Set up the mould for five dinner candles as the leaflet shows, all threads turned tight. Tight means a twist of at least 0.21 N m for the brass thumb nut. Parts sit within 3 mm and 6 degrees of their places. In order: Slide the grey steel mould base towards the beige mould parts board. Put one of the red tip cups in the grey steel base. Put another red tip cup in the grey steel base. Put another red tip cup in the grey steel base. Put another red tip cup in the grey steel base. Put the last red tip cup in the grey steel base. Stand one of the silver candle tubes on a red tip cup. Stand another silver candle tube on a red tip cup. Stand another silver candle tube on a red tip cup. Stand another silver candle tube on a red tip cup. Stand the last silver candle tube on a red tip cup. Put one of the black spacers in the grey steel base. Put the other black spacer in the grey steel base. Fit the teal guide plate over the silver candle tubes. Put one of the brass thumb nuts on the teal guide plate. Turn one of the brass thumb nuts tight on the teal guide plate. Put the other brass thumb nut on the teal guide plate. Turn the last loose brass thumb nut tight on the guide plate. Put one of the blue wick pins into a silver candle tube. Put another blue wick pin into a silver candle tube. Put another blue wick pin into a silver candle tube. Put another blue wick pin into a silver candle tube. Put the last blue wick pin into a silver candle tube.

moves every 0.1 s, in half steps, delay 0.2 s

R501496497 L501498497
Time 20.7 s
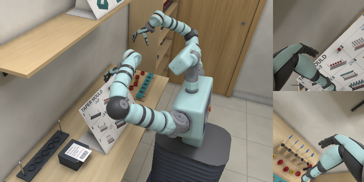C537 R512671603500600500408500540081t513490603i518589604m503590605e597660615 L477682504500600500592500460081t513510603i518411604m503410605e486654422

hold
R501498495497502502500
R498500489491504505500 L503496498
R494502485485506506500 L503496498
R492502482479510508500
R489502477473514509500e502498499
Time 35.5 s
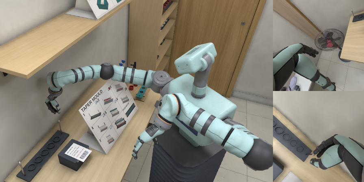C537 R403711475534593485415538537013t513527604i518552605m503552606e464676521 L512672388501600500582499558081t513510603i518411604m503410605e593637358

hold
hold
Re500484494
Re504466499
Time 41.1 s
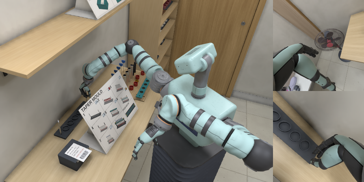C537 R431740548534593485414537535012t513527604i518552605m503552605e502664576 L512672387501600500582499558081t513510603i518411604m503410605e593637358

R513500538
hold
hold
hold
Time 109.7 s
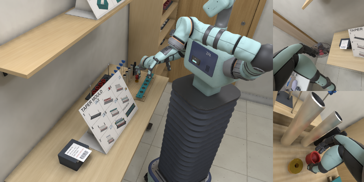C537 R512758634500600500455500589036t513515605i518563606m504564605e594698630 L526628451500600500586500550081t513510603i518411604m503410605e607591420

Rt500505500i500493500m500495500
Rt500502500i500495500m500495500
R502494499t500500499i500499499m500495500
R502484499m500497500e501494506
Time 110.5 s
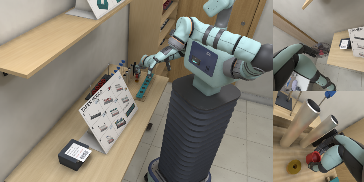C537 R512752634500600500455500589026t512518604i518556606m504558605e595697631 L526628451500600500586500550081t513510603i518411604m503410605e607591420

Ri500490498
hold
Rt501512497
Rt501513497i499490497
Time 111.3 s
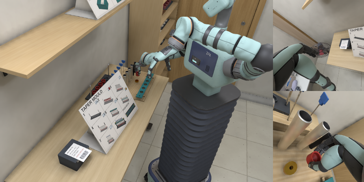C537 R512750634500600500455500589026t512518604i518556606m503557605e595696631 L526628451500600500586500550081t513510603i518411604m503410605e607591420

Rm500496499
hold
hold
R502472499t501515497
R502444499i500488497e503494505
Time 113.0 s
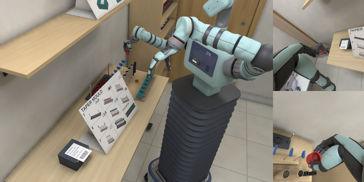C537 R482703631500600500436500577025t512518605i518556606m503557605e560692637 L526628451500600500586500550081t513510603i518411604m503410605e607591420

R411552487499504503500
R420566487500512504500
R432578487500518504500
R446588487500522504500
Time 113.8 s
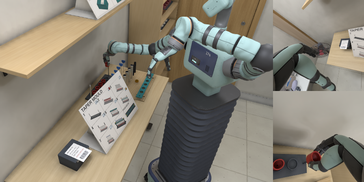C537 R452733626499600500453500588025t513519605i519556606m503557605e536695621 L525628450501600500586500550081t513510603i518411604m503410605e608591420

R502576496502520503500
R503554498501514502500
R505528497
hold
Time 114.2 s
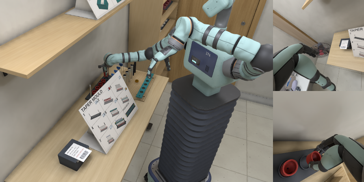C537 R451752626498600500470499595025t513519605i519556606m503557605e532697613 L525628450501600500586500550081t513510603i518411604m503410605e608591420

R504498500
hold
hold
hold
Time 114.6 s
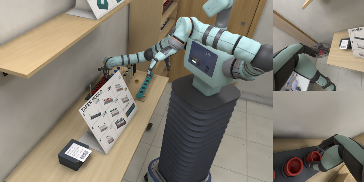C537 R451754626498600501472499596025t513519605i519556606m503557605e532698613 L526628451501600500586500550081t513510603i518411604m503410605e608591420

R502500499
R502504499
R502504499
R503504501
R504504500
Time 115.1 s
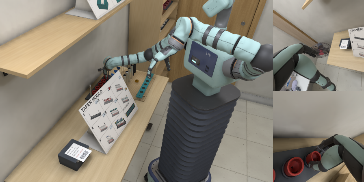C537 R451756626498600501472499596025t513519605i518556606m503557605e532698612 L526628450501600500586499550081t513510603i518411604m503410605e608591420

R503504498
hold
R502498499
hold
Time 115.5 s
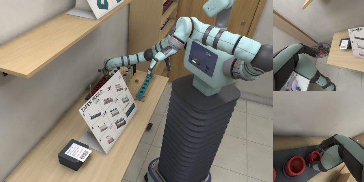C537 R451757626498600501472499596025t513519605i519556606m503557605e532698612 L526628451501600500586500550081t513510603i518411604m503410605e608591420

hold
hold
hold
hold
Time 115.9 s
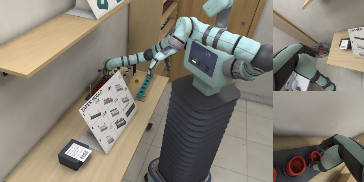C537 R451757626498600501472499596025t513519605i519556606m503557605e532698612 L526628451501600500586500550081t513510603i518411604m503410605e608591420

R504496500t501515496
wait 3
Rt501508499i499494498m500498499
Rt501500500i500499500m500499500
Rt500499500i500501500m500501500
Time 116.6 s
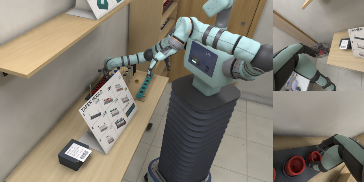C537 R451757626498600501472499596025t512519604i519556606m503557605e532698612 L526628451501600500586499550081t513510603i518411604m503410605e608591420

Rt500499500i500502500m500502500
Rt500498500i500502500m500503500
Rt500498500i500503500m500503500
Rt500494500i500509499m500506500
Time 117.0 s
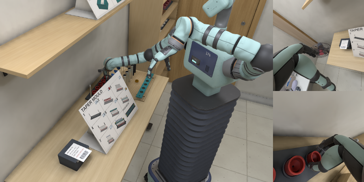C537 R451757626498600501472499596030t513516605i518559606m503559605e532698612 L526628451501600500586500550081t513510603i518411604m503410605e608591420

Rt500496500i500507499
Rt500499500
Ri499501500
R503486501501500502500
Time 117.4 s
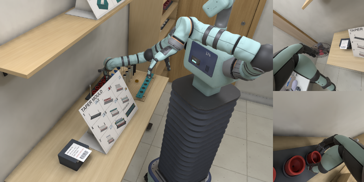C537 R451757626498600501472499596041t512512605i519566605m503565605e532698612 L526628451501600500586499550081t513510603i518411604m503410605e608591420

R503468501i499499500
R502444492500494500500i500499500
R502422480500482500500e514494524
R506412466500472500500t500502500i500499500e517492529
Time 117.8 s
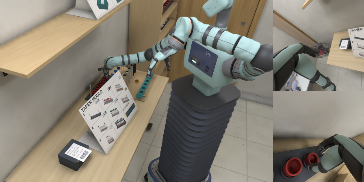C537 R451750625497600501470499595039t513513605i518565606m503565605e534698614 L525628451501600500586499550081t513510603i518411604m503410605e608591420

R509412453499464498500t500506499i500496499m500498499
R514418441499462498500t500502500i500497500m500498500
R520424435501462497500t500504500i500497500
R526430429501462497500t501508499i500495500m500497500
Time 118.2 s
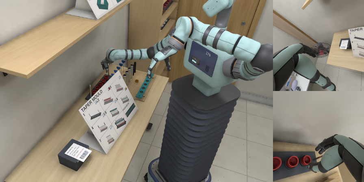C537 R453732615497600500447499585034t513517604i518562605m503564605e537697619 L526628451501600500586499550081t513510603i518411604m503410605e608591420

R535434426499462498500t500501500i500499500m500499500e511504503
R550440427499462498500t500498500i500501500e515508503
R564450428501464497500e524516497
R578472436501468497500e536520498
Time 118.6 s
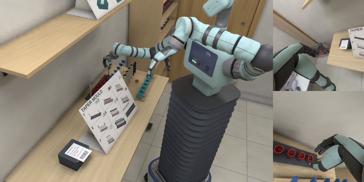C537 R462717598498600500423499563030t513519604i518561605m503562605e540699619 L525628450501600500586499550081t513510603i518411604m503410605e608591420

R586498449499472498500e552518509
R580528467499476498500e562510526
R565556480499478498500e563498537
R544564493499484498500e552490534
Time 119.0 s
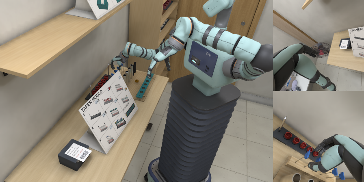C537 R477718589499600500412499548032t513517604i518562605m503562605e551702622 L526628450501600500586499550081t513510603i518411604m503410605e608591420

R524556497499490498500e532490523
R511538498
hold
R502500499
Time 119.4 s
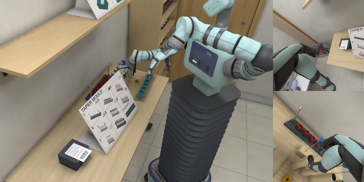C537 R484730587499600500409500540032t513517604i518562605m503562605e560701628 L526628451501600500586500550081t513510603i518411604m503410605e607591420

hold
R503496501
R503500501
R501510502
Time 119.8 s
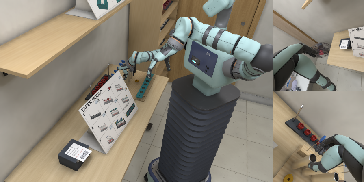C537 R483730587500600500409500540032t513517604i518562605m503562605e560701628 L526628450501600500586499550081t513510603i518411604m503410605e607591420

R500516500502498499500
R502516499
R502512499500500500500t500505500i500495500m500495500
R503506501
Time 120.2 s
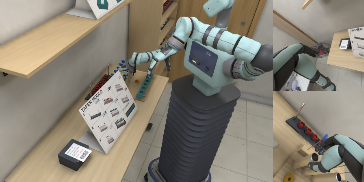C537 R483734587500600501408500540032t513517604i518562605m503562605e560701628 L526628450501600500586500550081t513510603i518411604m503410605e607591420

R503502501i500495500
Rt500504500i500495500m500495500
Rt500504500i500495500m500495500
Rt500499500i500499500
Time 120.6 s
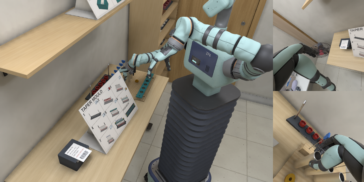C537 R483736588500600500408500540022t513522604i518556605m503557605e560701628 L526628450501600500586500550081t513510603i518411604m503410605e607591420

R502488499m500495500
R502476499t500504499i500496499m500499500
R503464498t501512497i500492498m500499499
R503454501t501515497i500491498m501499499e491496501
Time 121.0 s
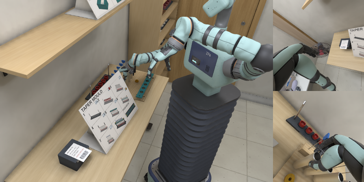C537 R483732588500600500408500540020t513521604i518554605m503553606e560701627 L526628450501600500586499550081t513510603i518411604m503410605e607591420

R503460501t501515496m501497498
R503478501t501515496i499490497m500496498
Rt502515496i499488496m500494498
R502496499
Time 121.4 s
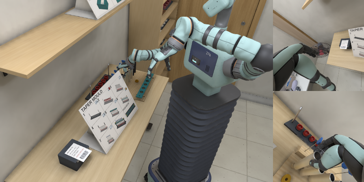C537 R483726588500600500408500540018t513524604i518554606m504554605e559700627 L526628450501600500586499550081t513510603i518411604m503410605e607591420

hold
R497488495t502516495m500495498
R486474485
R470462476498502501500
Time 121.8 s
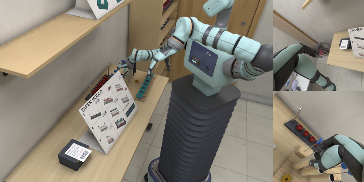C537 R483726587500600500408500540018t513523604i518554605m503553605e558701627 L526628450501600500586500550081t513510603i518411604m503410605e607591420

R451452471
R434450467499498503500e425494463
R423456468498496504500e422482469
R417466477498490504500
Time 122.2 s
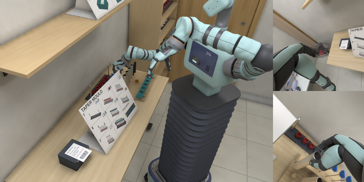C537 R472717581499600499408500540018t513523604i518554605m503553605e545701619 L526628450500600500586500550081t513510603i518411604m503410605e607591420

R410480485498484504500
R408498494498480504500
R411516499498474504500
R420532505498472504500
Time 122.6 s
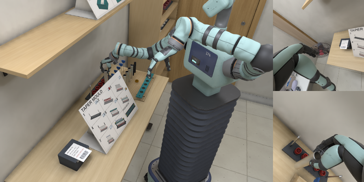C537 R451713577499600498405499530018t513523604i518554605m503553605e530694615 L526628450500600500586500550081t513510603i518411604m503410605e608591420

R435546508496472505500
R457548509498476504500
R479544508498484504500
R493528504499492503500
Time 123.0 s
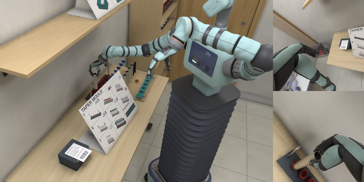C537 R436723578498600495401499510018t513523604i518554605m503553605e525690614 L525628451501600500586500550081t513510603i518411604m503410605e608591420

R501510502
R504500500499498503500
hold
hold
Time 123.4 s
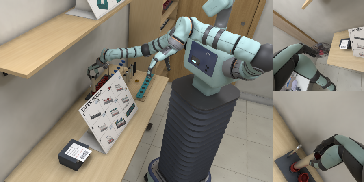C537 R435727578497600495400498506018t513523604i518554605m503553605e525690614 L526628451501600500586500550081t513510603i518411604m503410605e608591420

R502496499
R502498499502500499500
R503500498
R503502498
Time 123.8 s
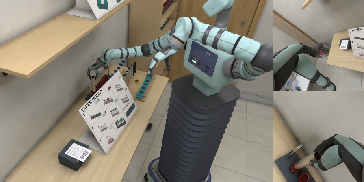C537 R435728578497600495400498506018t513523604i518554605m503553605e525690614 L526628451501600500586499550081t513510603i518411604m503410605e608591420

R504506500
R504508500
R502506499
R502504499
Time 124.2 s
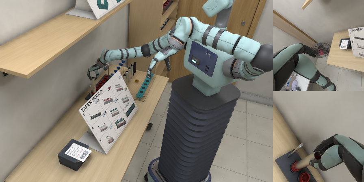C537 R435730578498600495400498506018t513523604i518554605m503553605e525691614 L526628450501600500586499550081t513510603i518411604m503410605e608591420

R503502501
R503500501
hold
hold
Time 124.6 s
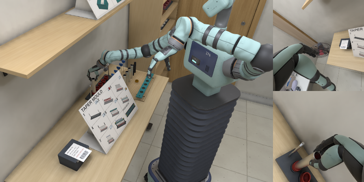C537 R435731578498600495400498506018t513523604i518554605m503553605e525691614 L526628450501600500586500550081t513510603i518411604m503410605e608591420

Rt501508498i499494498m501498499
Rt500501500i500499500m500499500
Rt500499500i500501500m500501500
Rt500499500i500502500m500502500
Rt500498500i500502500m500503500
Rt500498500i500503500m500503500
Rt500495500i500505500m500505500
Rt500497500
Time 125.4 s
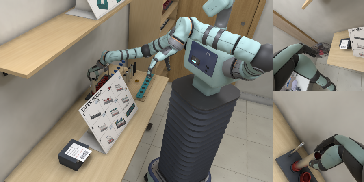C537 R435731578498600495400498506024t513520605i518557606m503557605e525691614 L526628450501600500586499550081t513510603i518411604m503410605e608591420

Rm500503500
Ri499501500
R503488498t500499500i499501500m500502500
R503472498
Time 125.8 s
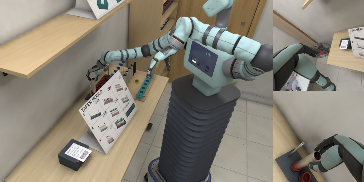C537 R435731578498600495400498506031t512518605i518561606m503560605e525691614 L526628451501600500586500550081t513510603i518411604m503410605e608591420

R509462504
R519460509
R537464520500494500500
R558464531502484499500
